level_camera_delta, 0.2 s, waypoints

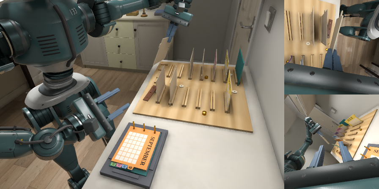R -80 313 442, 69 -3 72, 52 70 -48, 40. L 96 273 816, -37 93 -8, -85 -30 44, 1. Base. Camera 521, -3 56 83, 100 6 0

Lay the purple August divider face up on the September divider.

R507491526492497486500 L485496436497503510499 B500500500
